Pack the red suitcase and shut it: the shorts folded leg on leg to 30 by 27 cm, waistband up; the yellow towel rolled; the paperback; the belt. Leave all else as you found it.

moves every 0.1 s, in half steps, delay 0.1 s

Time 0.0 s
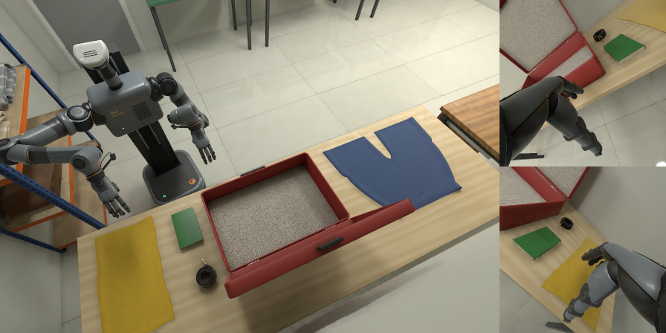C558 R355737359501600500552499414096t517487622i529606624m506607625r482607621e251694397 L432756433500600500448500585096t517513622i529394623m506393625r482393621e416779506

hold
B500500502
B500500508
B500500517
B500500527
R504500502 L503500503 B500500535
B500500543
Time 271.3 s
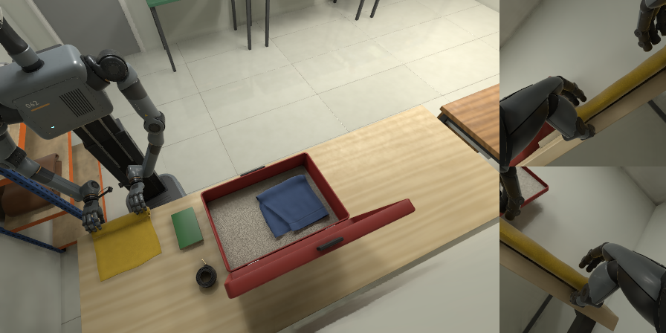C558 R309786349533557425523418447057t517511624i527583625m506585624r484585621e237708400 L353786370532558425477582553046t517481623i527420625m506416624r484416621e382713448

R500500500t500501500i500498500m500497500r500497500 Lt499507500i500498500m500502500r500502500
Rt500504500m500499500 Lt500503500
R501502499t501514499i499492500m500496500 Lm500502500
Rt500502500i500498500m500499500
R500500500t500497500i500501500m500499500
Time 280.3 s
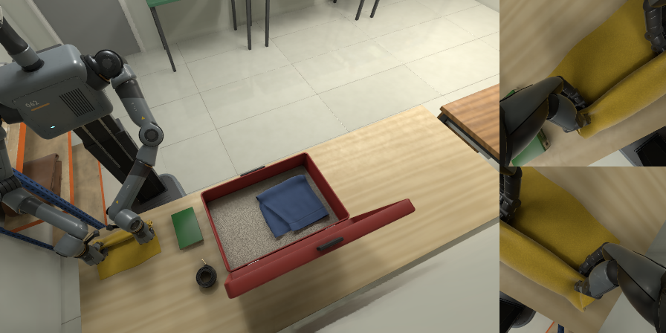C558 R321784323474576559531564430009t517534624i525559625m506560625r487554621e254703360 L365784343474577559469436570009t516466624i525441625m506439625r487445622e393693411

R497496503t500496500i500505500m500504500r499510500 L500498503t500505500i500495500m500496500r499493499
R497496503t500500499i500501499m500500499r499505499 L498496504500502500500t500502500i500498500m500499500r500495499
R497496503499500499500t500494499i501505499m500505499r499508500 L498496504497502500500t500507500i501493500m500494500r499492500
R499496501497500500500t500498499i500501499m500502499r500502500 Lt500503500i500498500m500498500r500496500
R500496503497500500500t499492500i501507500m500508500r499507500 L499498501497500500500t500509499i501494500m500494500r499493500
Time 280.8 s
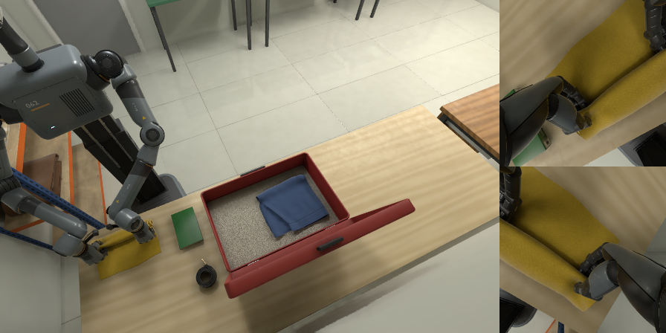C558 R320783323474577558531564429019t517529623i525565624m506565624r486564621e252703361 L365783343475577558470436571021t517472624i525434625m506434625r486435621e395694412

R500496503497498497500t499495499i500503500m500503500r500503500 L499496501t500504499i500499500m500499500r500498500
R499498501497500497500t500492500i501507500m500507500r499508500 L500496503497500497500t500507500i501494500m500494500r499494500e511496503
R499498501496500498500t500498500i500502500m500502500r500503500 L500498503t500501500i500498500m500498500r500498500
R500496503496500498500t500494500i501507500m500506500r499507500 L497498503494500497500t500505500i501493500m500493500r499493500
R501496504493500498500t500498500i500503500m500503500r500503500 L497496503492500497500t500501500i500498500m500498500r500497500
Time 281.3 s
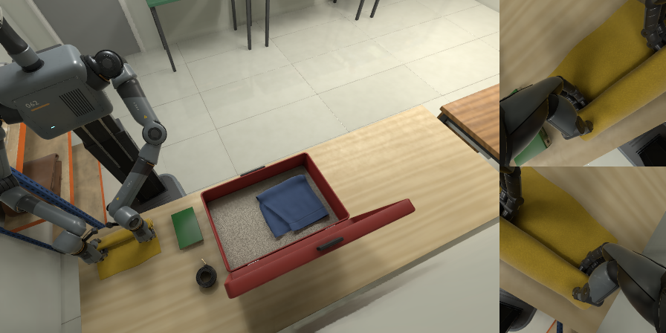C558 R320783324476579556532561427033t517522623i526571624m506572624r485572621e250703362 L364783344476579556468439573033t517478623i526429625m506429625r485429621e397693414

R500496503492500497500t500494500i501507500m500507500r499507500 L498496504492500497500t500506500i501493500m500493500r499493500
R498498504490500495500t500497500i500502500m500503500r500502500 L498496504492500497500t500502500i500499500m500498500r500498500
R498498504490500495500t500493500i501506500m500506500r499506500 L498498504492500497500t500507500i501494500m500493500r499494500
R498498504492500497500t500497500i500502500m500502500r500502500 L498498504492500497500t500502500i500499500m500499500r500499500
R497498506490500495500t500494500i501506500m500506500r499506500 L497498506490500495500t500506500i501493500m500494500r499494500
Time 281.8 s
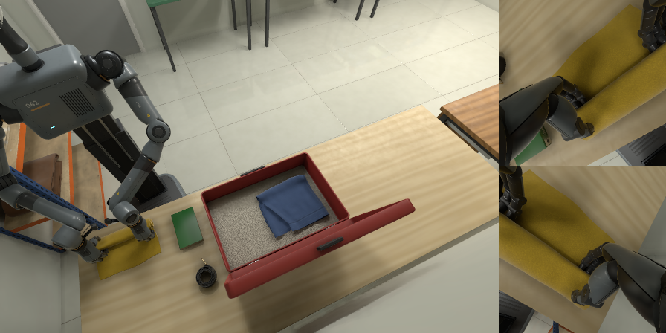C558 R320782324478585549534553422048t516514623i526579624m506579624r485579621e247703365 L364782344479584549467446578046t516485623i526422625m506421625r485422621e400694418

R496500507489500494500t500498500i500502500m500502500r500502500 L498500507489500494500t500501500i500498500m500499500r500498500
R497500508489500494500t500494500i501506500m500506500r499506500 L498502510487500495500t500507500i501493500m500493500r499493500
R497500508489500494500 L496500507487500495500
R497500506492500497500
L499500501r500498500
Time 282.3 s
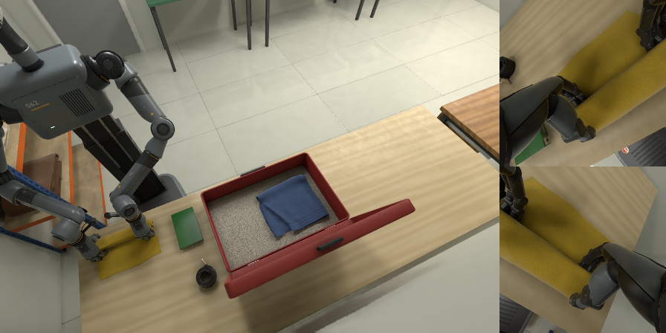C558 R319782326482590541536544418060t516509623i527585624m506585624r484585621e242703370 L364782346482590541464456582059t516491623i527415625m506415625r484415621e402696423

L500500500500500500500
hold
hold
R498500504499500499500 L498500504497500500500
R498502510496500498500 L497500508494500497500
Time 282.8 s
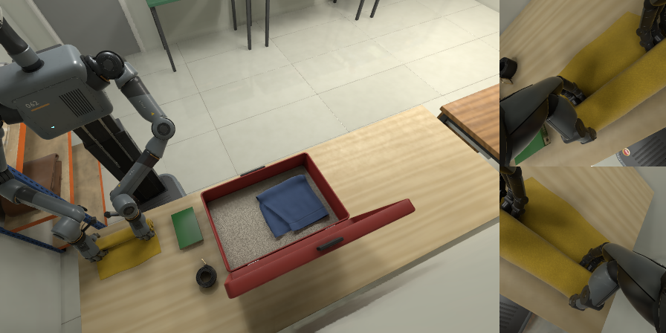C558 R319782326482590540536544418061t516508623i527585624m506586624r484586621e242703370 L363782346482590540464456582061t516492623i527415625m506414625r484414621e403696423

R495502513494500497500 L495502513494500497500
R497502514494500497500 L493502513494500497500
R497502508 L495502510494498497500
R498500504499500499500
hold
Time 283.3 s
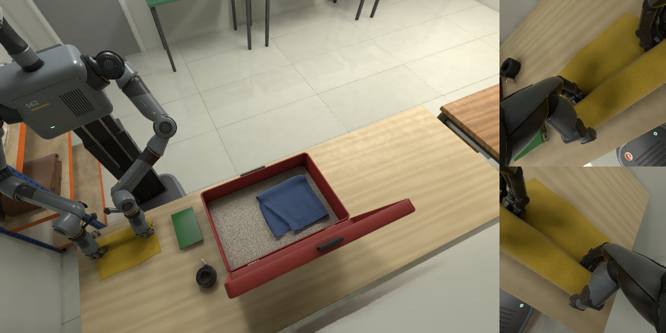C558 R318783328484592536537539416061t516508623i527585624m506586624r484586621e239703373 L362782348485592535463461584061t516492623i527414625m506414625r484414621e403697427

hold
hold
R500502500 L500502500
R500504500 L500504500
R501504501 L499506501
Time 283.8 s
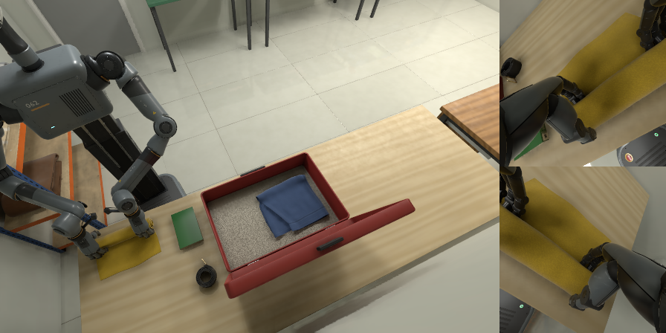C558 R318783328484592536537539416061t516508623i527586624m506586624r484586621e239704373 L362783348485592535463461584061t516492623i527415625m506414625r484414621e403698426

R501504501 L499506501
R500504500
R500504500 Li500499499m500499500
R499504501 L498502504
R497502506 L497502506i500498499
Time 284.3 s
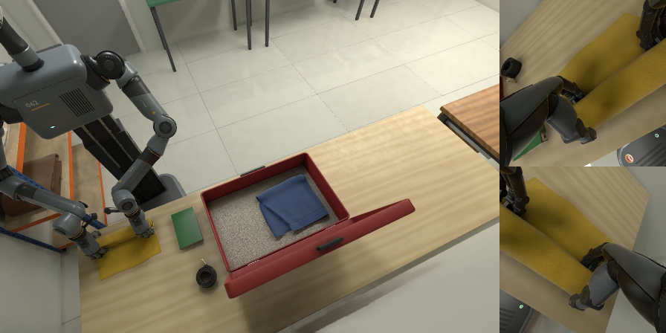C558 R318784328485592536537539416061t516508623i527585624m506586624r484586621e239704373 L362783348485592535463462584061t516492623i527414624m506414625r484414621e403698427

R494502511i500501501 L495502510m500499500
R493502515 L493502515i500499500
R492502518 L491502520i500500501
R491502520 L492502521
R491502520m500500501 L495504518
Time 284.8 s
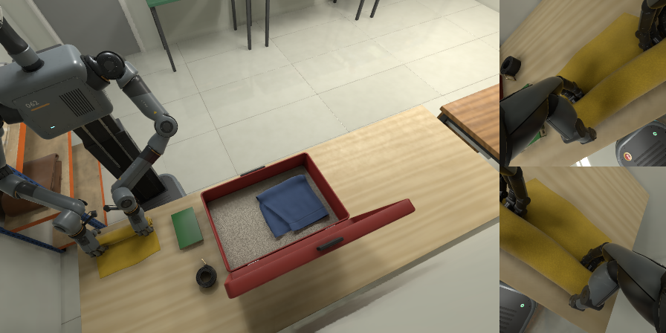C558 R317784332485592536537539416062t516508623i527586625m506586624r484586621e237703375 L360783352485592535463462585062t516492623i527413625m506413624r484414621e404698429

R491504517 L494504517
R491502517 L492502518i500501500
R492502518 L492504521
R491502520 L494504520
R491502520i500500499m500500499 L492502518
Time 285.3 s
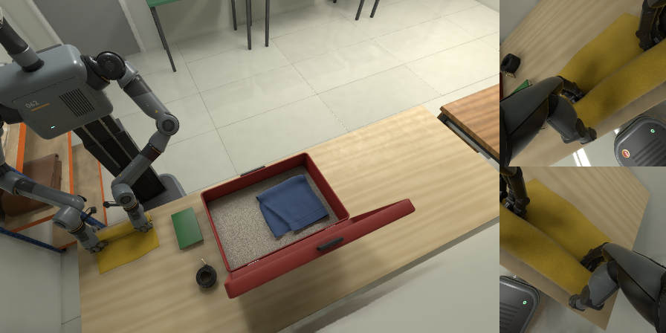C558 R315784336485592536537539416062t516508623i527586625m506586625r484586621e235703378 L359783356485593535463462585062t516492623i527414625m506413624r484414621e405699432

R492504518 L492502518
R491502517 L492504518
R491500517 L494504520m500501500
R491502517 L494502520
R492502518i500499500 L494502520
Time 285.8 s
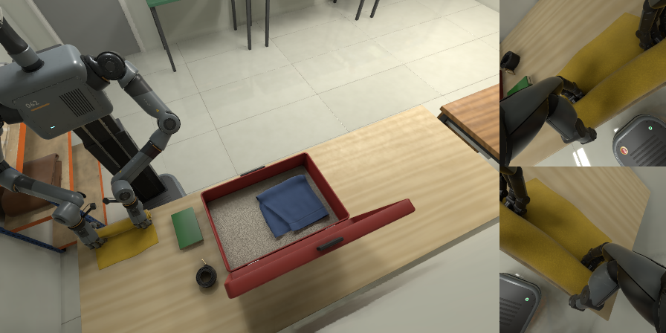C558 R313784340485592536537539416062t516508623i527586624m506586624r484586621e232702381 L357783360485592535463462585062t516492623i527414625m506414624r484414621e405700435

R494502517 L492502518
R494502514 L494502517
R494502511i500500501 L495502513
R497502508m500500501 L497502508
hold
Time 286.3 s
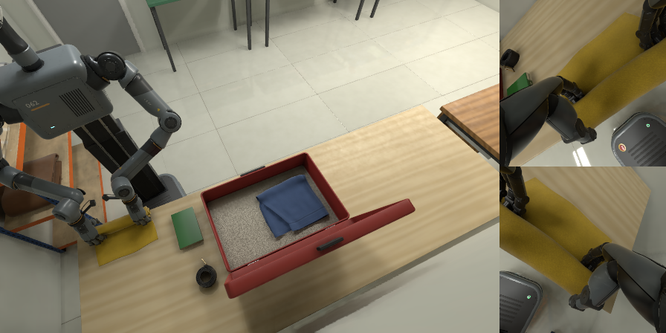C558 R311784344485592536537539416062t516508623i527586625m506586624r484586621e231702383 L355783364485592535463462584061t516492623i527414625m506414624r484414621e405701437

hold
R499502501500500500500r500501500 L501502501500502500500
R499498499489500497500t500499500i500501500m500501500 L501502499492502497500t500501500m500498500r500499500
R502494496480502494500m500502500r500502500 L503498497482500492500t500502500i500499500
R501488499476502489500i500502500r500501500 L501492499478500491500r500499500
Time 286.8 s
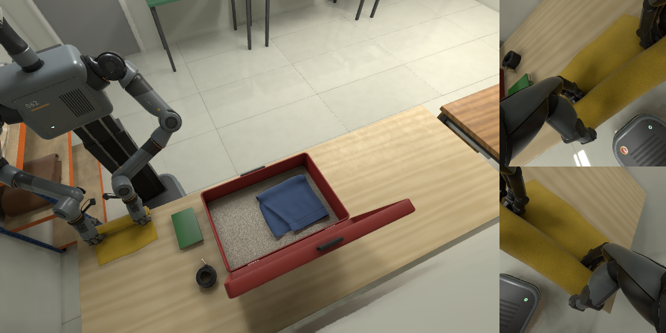C558 R312783343488596527538529412063t516507623i527586625m506587625r484587621e229702386 L356783363488596527462471588063t516493623i527414625m506413624r484413621e406701439

R500484503476500489500t501499501r500501500 L500486503476500489500i500498500m500498500r500499500
R498484504476500489500 L498484504476500489500m500499500
R498484504476500489500r500501500 L496484504478500491500i500499500r500499500
R497484503478500491500t500499500 L497484506478500491500
R498486504478500491500t500498500i500502500m500502500r500502500 L498486507478500491500t501502500i500498500m500498500r500498500e504502518
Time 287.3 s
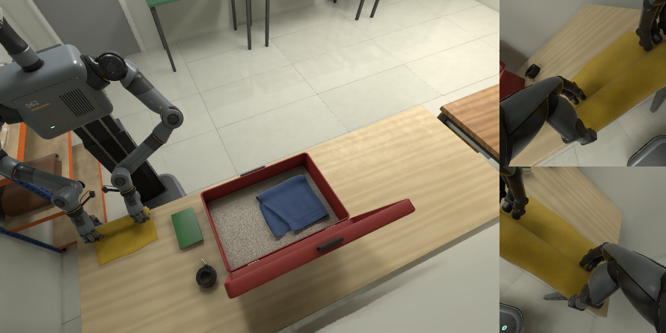C558 R311779343496600508539509409065t517506624i527587625m506588625r484588621e225700396 L356779363496600508460491591065t516494623i527413625m506412624r484412621e406702447

R497494506476500489500 L497494508476500489500r500498500
R495502510475500488500t500497500i500503500m500503500r500503500 L497502508475500488500t500502500i500498500r500498500
R495504510473500487500 L495508513475500488500t500503500i500497500m500498500r500497500
R494506511473500487500t500496500i500504500m500503500r500504500e500494547 L495506513475500488500i500498500
R494506511473500489500 L495508513475500488500t500504500i500497500m500497500r500497500
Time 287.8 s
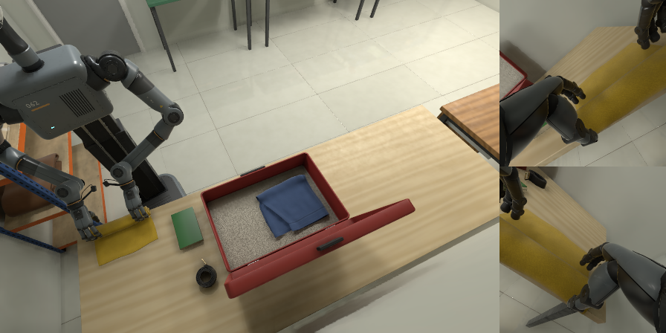C558 R311779345507598482539481410074t517501624i528592625m506592625r483592621e224698408 L355779365508598482461519590072t517498623i528409625m506409624r483408621e404704452

R494506508473500489500t500496500i500503500m500504500r500503500 L495508510473500489500t500502500
R495508510475500488500r500502500 L495508510475500491500t500503500i500497500m500497500r500497500
R495508510475500488500t500499500m500501500r500501500 L494508511475500488500r500498500
R495510510472500488500 L494510511472500488500e484508498
R495512510469500485500i500499500r500499500 L494514511469500488500t500499500i500501500m500501500r500501500
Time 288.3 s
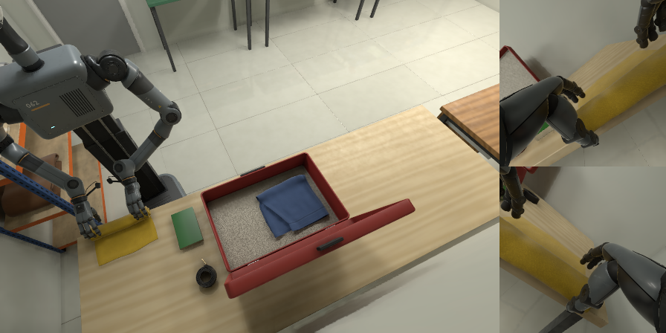C558 R310781347517589458536455418079t517499624i528594625m506594625r483595621e224698412 L354781367518589458464545582079t517501623i528406625m506406624r483406621e400707455

R495516510469500485500t500503500 L495516510469500488500t500499500i500501500m500501500r500501500
R497516508469498485500t500511501i500495501m500497500 L497516511471500486500i500499500
R498514510469498485500t500500499i500501500m500500499r500499500 L497516511471500486500i500501500
R495514510469500485500t500507500i500496500m500497499r500496500 L497516511469500485500t500497500i500503500m500503500r500502500
R497514508473500489500t500497499i500502499m500498500r500498500 L496512507472502488500t500495500i500502500m500501500r500503500
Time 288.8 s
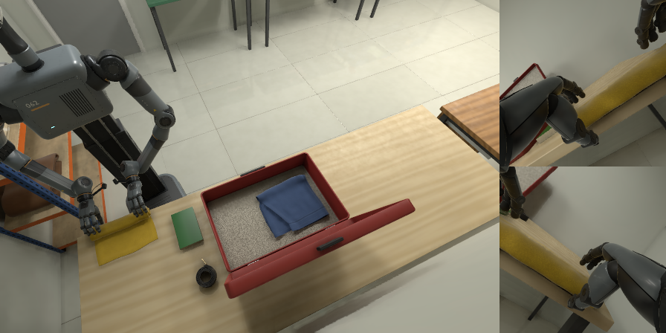C558 R309784349528571435528429435070t517505624i528591625m506592624r483592621e228702405 L353784370528571435472571565074t517499623i528408625m506408624r483407621e391711453

R498512504478500491500t500503499i500499499m500495500r500495500 L498510504478500491500t500486501i500506501m500504500r501506500
R500510500478500491500i500498499m500495500r500496500 L501512501480500491500t500496500i500504500m500504500r500504500
R500510500480500491500t500502500i500496500 L500510500480500491500t500493500i500505500m500503500r500503500
Rt500505500 L500504500t501483498i499510499m500506499
R500502500497500500500t500500501i500498500 Lt500501500i500499500m500501500
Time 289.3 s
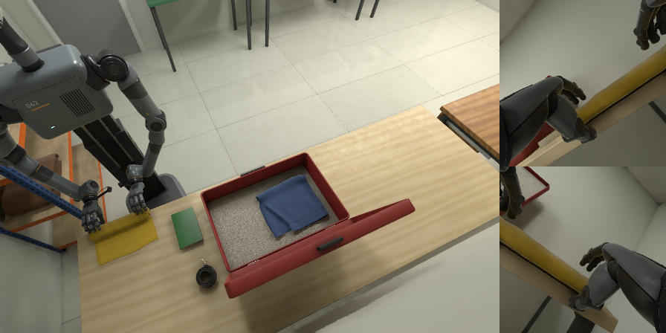C558 R309786349533558425523419447064t517507623i527588625m506587624r484588621e236707402 L353786370532558425477582553056t517486624i527415625m506412624r484412621e382713450

Rt500499500 L500500500500500500500t500507500i500498500m500501500
Rt500501500i500498500m500497500r500497500 Lt500509500i500498500m500502501r500503500
Rt500504500m500499500 Lt500503500
Rt501514499i499493500m500496500 L501502499m500502500
Rt500504500i500498500m500499500
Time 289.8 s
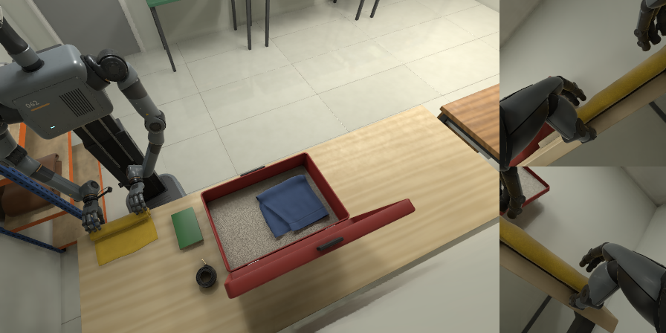C558 R309786349532558425524418447056t517512624i527585625m506585624r484585621e236707402 L353786369532558425477582553059t517491624i527415625m506416625r484415621e382713449

R500502500t500497500 L500500500
Rt499496500i500499500m500498500r500497500 Lt500498500i500503500m500503500r500503500
R501500499 L500500500t500496500i500502500m500501500
Lt501485499i499508500m500504500r500503500
Lt500498500i500501500m500501500
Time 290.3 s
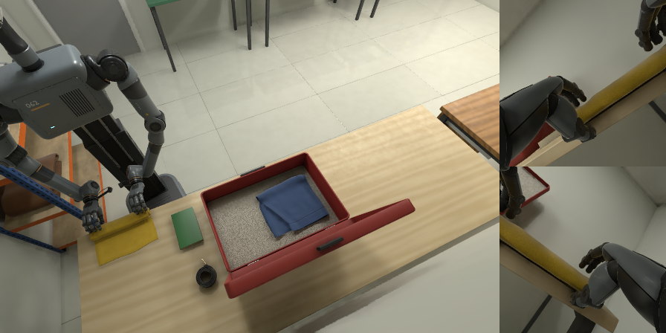C558 R309786349532558425524418447053t517512623i527582625m506582624r484582621e236707402 L353786369532558425477582553046t517483624i527421625m506419625r484418621e382713449

Rt500503500i500497500m500498500r500497500 L501500499t500490499i499507500m500505500r501507500
Rt500504500i500498500m500499500 Lt499503500i500501500m500502500r500503500
R501500499t501515499i499492500m500496500r500497500 Lm500502500
Rt500502500i500499500m500499500
Rt501509499i499493499m500496500r501494500 Lt500499500i500503500m500503500r500503500
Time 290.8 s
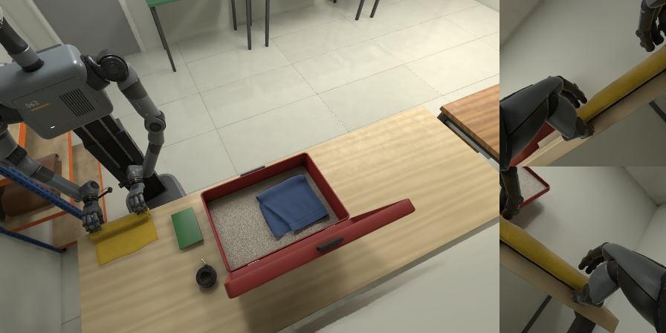C558 R309786349532558425524418447040t517521623i526576625m506579624r485579621e237707402 L353786369532558425477582553045t517484623i526422625m506421625r485421621e382713449

Rt501512498i499491499m500494500r501492500 Lt500496500m500501500r501506500
Ri499491499m500494500 Lt501485498i499508499m500504499
Rt499494501i500503500m500498500r500501500 Lt500497500i500502500m500501500r500502500
Rt499490501 Lt500503500i500499500m500502500r500499500
R500500497t499496501i500501501r500498500 Lt500503501i500501500m500504500r500502500
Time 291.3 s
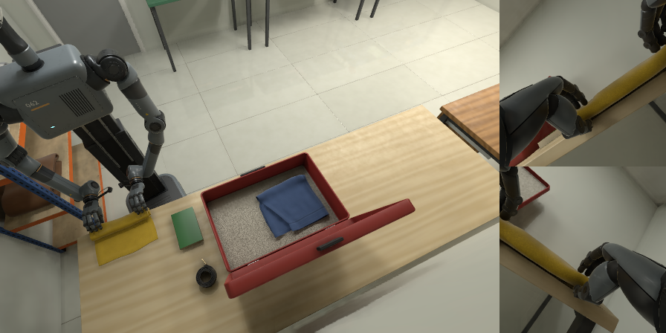C558 R309786349532558425524418447037t517520623i526574624m506574624r485575621e236707402 L353786369532558425477582553037t517479623i526426625m506425624r485426621e382713449

Rt501507499i499494500m500498500r501493500 L500500500t501491499i499507499m500502500r500505500
R499498501t501511499i499492500m500497500 Lt502476494i499514497m500505499
Rt501507499i500496499m500498500 Lt503469490i499517495m500507498r500504500
Rt500504500i500498500m500498500r500497500 Lt503474490i499516495m500509497r500504500
Rt500504500i500499500 L500500500t502482492m500508498r500504500
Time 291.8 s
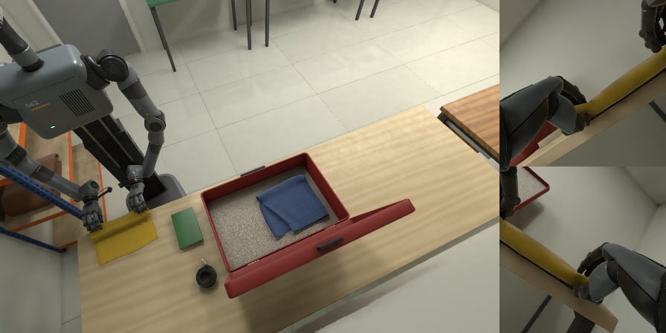C558 R309786349532558425524419447025t517527623i525567624m506571624r486566621e236707402 L353786369532558425477582553010t519461620i525436623m506431623r486433621e382713449

Rm500498500 Lt502482492i499515496m500508498r500504500
Rt500505499i500498500m500498500r500498500 Lt502481492i499516496m500508499r500504500
Ri500497500m500498500r500497500 Lt502480491
Rt500505499m500498500 Lt502478491i499517495m500508498r500504499
R501500499t500505499 Lt502478490i499518494m500509497r500504499
Rt500507499i500498500m500498500r500498500 L500502500t502477489r500504499
Rt501508498i500497499 Li498519493m500509497r500504500
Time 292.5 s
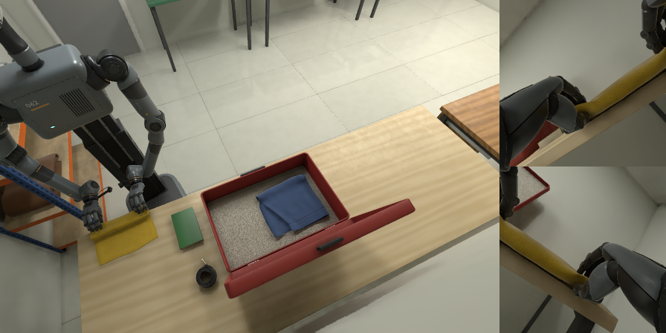C558 R309786349532558425524419447019t517529623i525563624m506568624r486563621e236707402 L353786369532558425477582553008t519460621i525437624m506435624r486438621e382713449

Rt501509498i500496499m500497499 Lt502476489
Rt501510498i500496499r500498500 Lm500509497
Rt501508498i500496499m500497499 Lr500503499
Rt501507498i500495499 Li498520493m500509497
Rt501508498i500494499m500497500r500498499 Lt502476488m500510497r500503499
Rt501509497i499493498 Lt502475488
Rt501510497i499492498m500497500 Lr500504500
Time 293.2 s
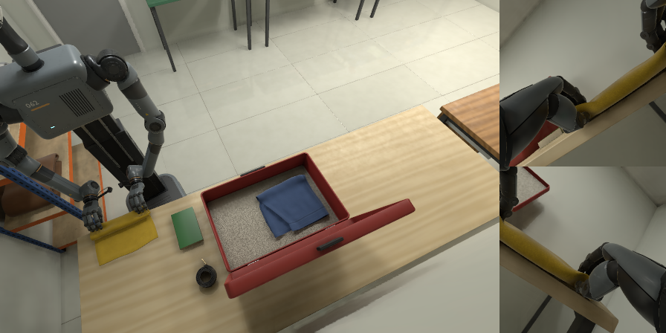C558 R309786349532558425524418447009t517536622i525561624m506564624r486560621e236707402 L353786369532558425477582553007t519461622i525438625m506436624r486440622e382713449

Rt501512496i499491497m500496499r500498500 Li498520492m500510496
R500498497503500500500t501513496 L501500499503500500500t502475488
R500496497507500502500t502514495i499490497m500496499r500498500 L501496499508500503500t502476489i498519493r500503499
R502492496513500505500t502515495r500498500 L502492496514500506500t502477489m500509496
R503486494518500508500t502516494i499489496m500495498r500498500 L504488493518498508500t501477490m500509497
R502484493521500510500t502517493i499488496r500498500 L504484493520498509500t501478490i499518494m500508497
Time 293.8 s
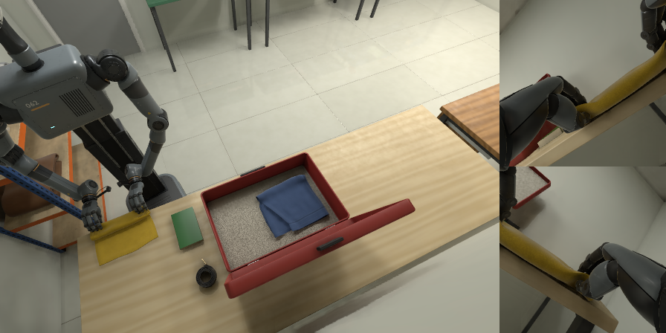C558 R309784348530567432527426439007t517537622i525560624m506562624r486559622e232705403 L353784369530567432473574561007t519462622i525439625m506437624r486442622e387712451

R503484492522500509500t502518493i499487496m500495498r500498499 L503484492521500510500t501478491i499517494
R503484492521500508500t502519492m500495498 L505486490521500510500t501479491i499516494r500503499e537486504
R503484492520500509500t503520492i499487495m500494498 L505486490522500509500t501480492i499515495
R505486490521500510500t503522491i499486495m500494498r500498500 L505486490522500509500t501481493i499514495m500506498
R505488490522500509500t503523490i499486494m500494498 L505486490522500509500t500482493i499513495
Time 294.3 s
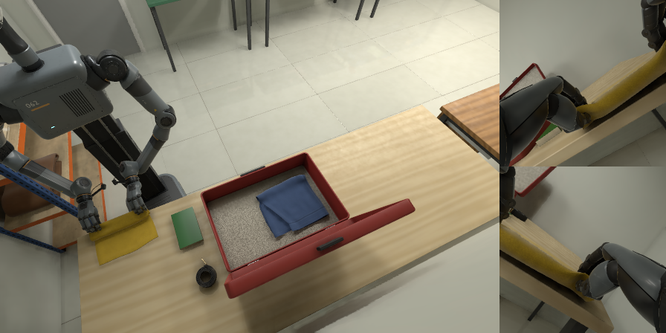C558 R310781346523582447532442425006t517537622i525559624m506561623r486557621e225700406 L354781367523582448467557575007t519463623i525440625m506438624r487443621e396709453

R505488490522500509500t503524489i499485494m500494498e491490525 L505488490520500509500t500483494i499512496
R505488490522500509500t503524490 L506488489520500509500t500485495i499511497m500505499
R505488490522500509500t503522491i499487495 L506488489522500509500t500486495i499509497m500504499
R505488487521500510500t503521492r500498500 L505488487522500509500t500487496r500502500
R505488487521500510500t503520493i499488496m500495499 L506488486521500510500t499489497i499507498m500503499
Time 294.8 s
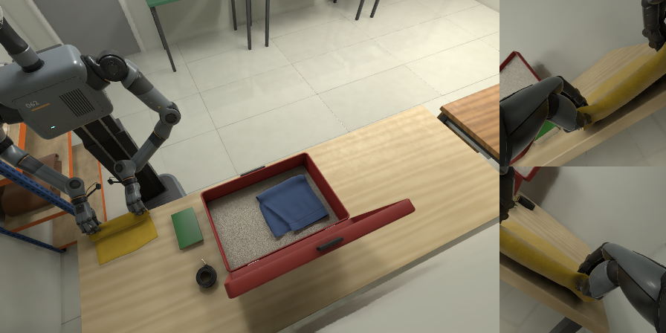C558 R311779344516592463536460416006t517537623i525559624m506560623r487557621e224698413 L355778364516592463463540584008t519465624i525441625m506439624r487444621e401706454

R503490486520500509500t502519493i499489496m500496499 L507490485521500510500t499491497i500506498m500502499r500502500
R506490486520500509500t502518494i499489497r500498499 L507490485522500509500t499492498i500505499
R507490485521500510500t502515495i499490497 L506490486521500508500t499493498i500504499e512492483
R506492486524500511500t501513496i499492498m500497499 L506492486521500508500t499494498m500501500
R506496486524500511500t501510497i499493498r500498500 L508494482522500509500t499494498i500503499
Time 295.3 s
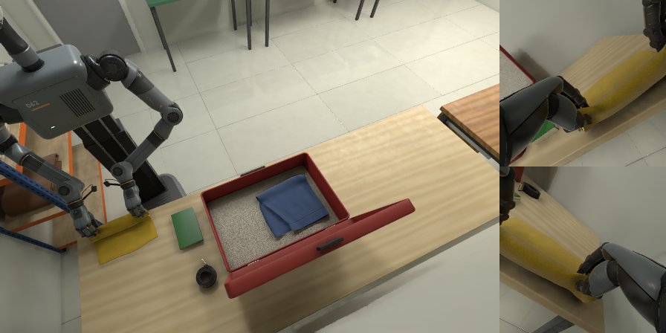C558 R313776340508598484539483410007t517535624i525558625m506560624r487555621e226700412 L357776361507599484460517590010t518467624i525441625m506439625r487445622e404704452

R506498486522500512500t501508498i500495499m500498500 L506494483522500509500t499495499
R506498486521500510500t501507498i500496499m500499500 L506496483521500510500
R507498487522500509500t500506498 L507498485521500510500
R507500487522500509500t500505499i500497499m500499500r500499500 L507500485522500509500
R507500485522500512500 L507498485522500509500r500502499
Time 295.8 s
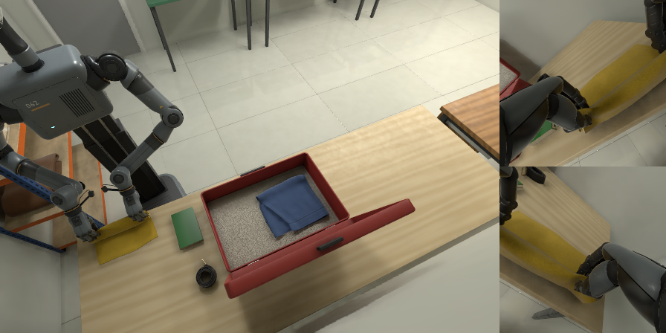C558 R314776337500600502540502408008t517534624i524558625m506560624r487554621e227702399 L358776357499600503460497592011t518468625i525442625m506439625r487445622e405703446

R506500483524500511500t500504499 L507500485522500509500i500502500e507488466
R506502483522500509500 L508502482522500509500t499495499
R506502483521500510500i500498500 L508502482522500509500r500501500
R508502482521500510500 L507502485521500510500
R509502483522498509500 L509502483520500509500
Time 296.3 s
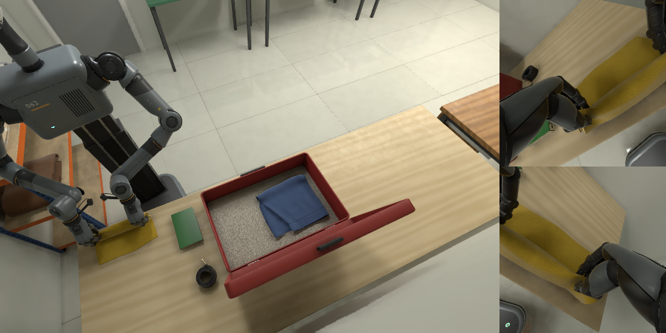C558 R316777333490596525538527411009t516534624i524558625m506560624r487553621e232704387 L360776354489596525461473588011t518468625i524442625m506439625r487446621e406700437

R509504483522498509500r500499500 L509504480521500508500r500502500
R508508482521500510500 L509506480522500509500
R508510479521500510500 L508510479521500510500
R509512478522500509500 L509514480521500510500r500501499
R509514478522500509500 L510514479522500509500
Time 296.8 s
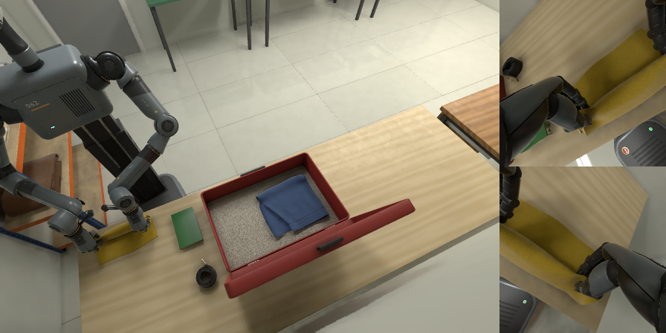C558 R318779329482588544535547419009t516534624i524558625m506560624r487553621e241706376 L362779349481588544465452580011t518468625i524442625m506439625r487447621e403698427

R509516478521500510500t500504499 L509514478521500508500
R509516478517500509500 L509514478518500508500
R510514479513500505500 L509514480514500506500
R509514480510500505500 L509514480510500505500
R509512480510500505500 L509512480508500503500
